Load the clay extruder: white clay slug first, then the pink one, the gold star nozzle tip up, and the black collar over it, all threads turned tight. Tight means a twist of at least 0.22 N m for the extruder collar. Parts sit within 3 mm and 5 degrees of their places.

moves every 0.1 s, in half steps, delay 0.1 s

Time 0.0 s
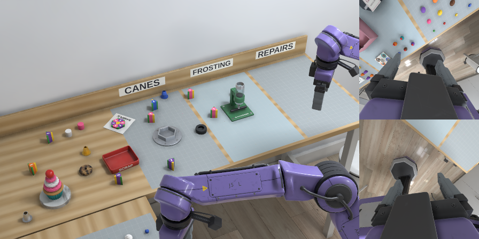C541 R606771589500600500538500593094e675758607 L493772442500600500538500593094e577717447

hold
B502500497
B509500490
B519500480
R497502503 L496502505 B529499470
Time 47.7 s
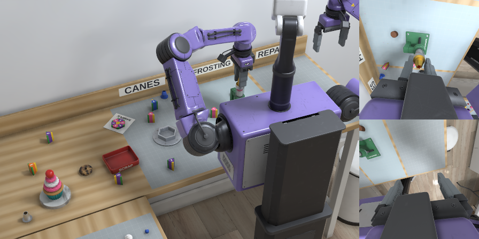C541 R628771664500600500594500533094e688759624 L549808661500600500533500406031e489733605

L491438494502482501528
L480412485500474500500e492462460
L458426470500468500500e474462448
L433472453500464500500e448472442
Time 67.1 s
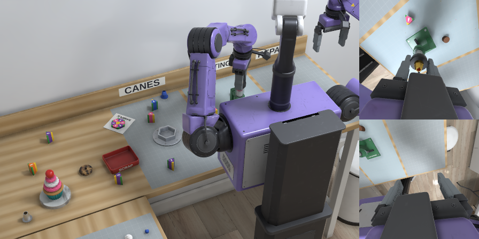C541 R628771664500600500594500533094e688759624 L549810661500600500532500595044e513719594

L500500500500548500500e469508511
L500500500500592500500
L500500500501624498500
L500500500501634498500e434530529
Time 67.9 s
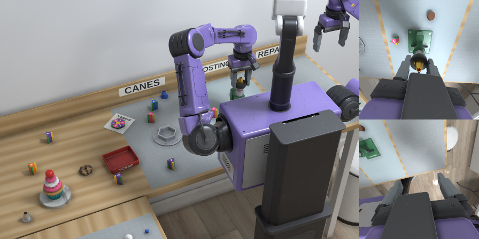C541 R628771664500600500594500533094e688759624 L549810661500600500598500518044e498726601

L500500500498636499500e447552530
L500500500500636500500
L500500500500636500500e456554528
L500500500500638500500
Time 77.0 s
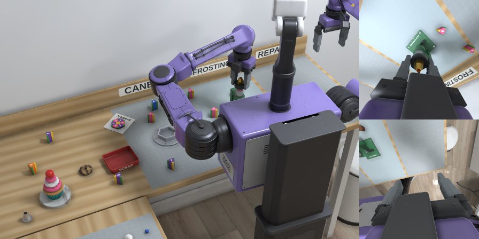C541 R628771664500600500594500533094e688759624 L549811661500600500419500558054e479772618

L501500498
L503496499
L503478499
L500452500
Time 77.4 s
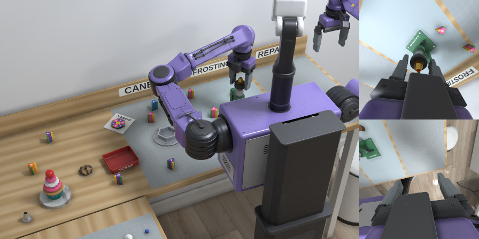C541 R628771664500600500594500533094e688759624 L549811661500600500420500559055e479772618

L500418500e512448498
L500396500
L500390500
L501400498
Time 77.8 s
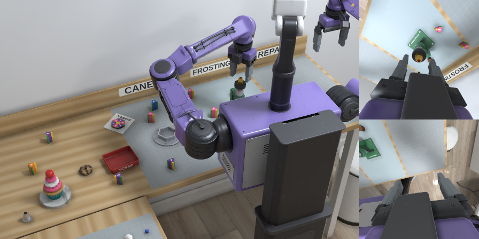C541 R628771664500600500594500533094e688758624 L549799661500600500420500559055e481764617

L499422497
L501444498
L498468499
hold
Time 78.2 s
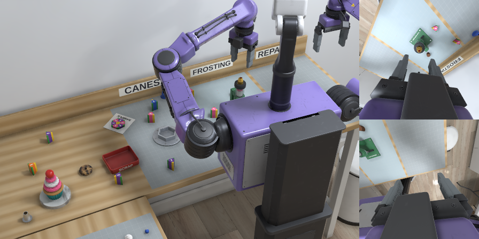C541 R628771664500600500594500533094e688759624 L549784661500600500420500559055e483753615

hold
hold
hold
hold
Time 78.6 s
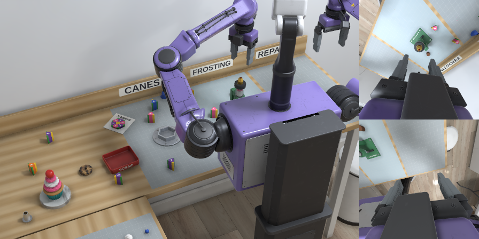C541 R628771664500600500594500533094e688759624 L549782661500600500420500559055e484752614

hold
hold
hold
L500500500
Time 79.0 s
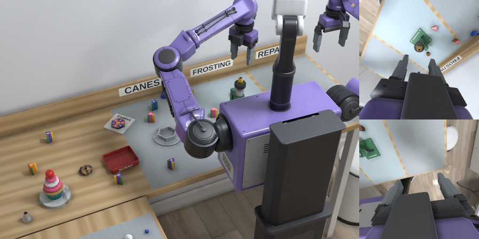C541 R628771664500600500594500533094e688759624 L549782661500600500420500559055e484752614

hold
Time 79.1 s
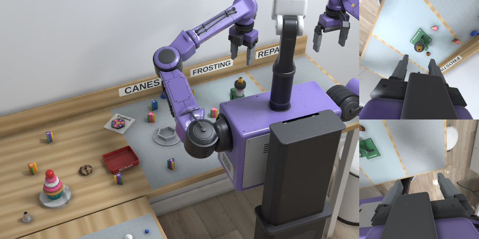C541 R628771664500600500594500533094e688759624 L549782661500600500420500559055e484752614

hold
hold
L500500500
done
